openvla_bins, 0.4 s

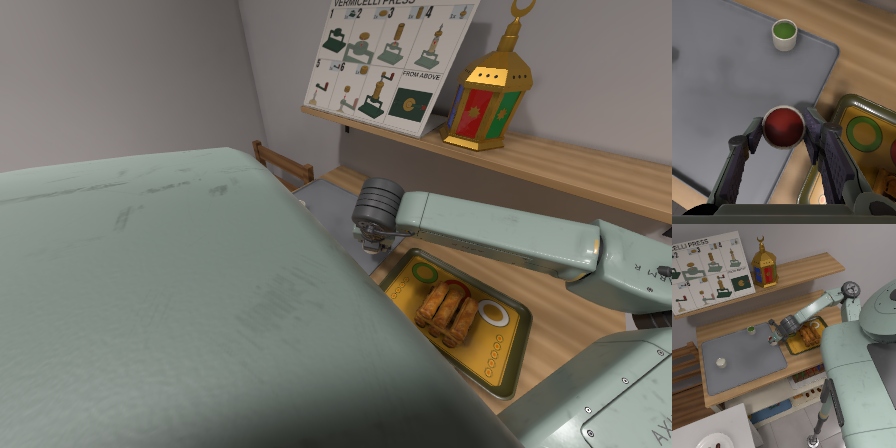R 96 41 581, 12 28 95, 97 18 -18, 51. Base. Head 58 42. Camera 516, 0 -74 -67

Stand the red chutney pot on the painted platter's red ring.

198 146 109 129 146 144 100 128 128 128 128 128
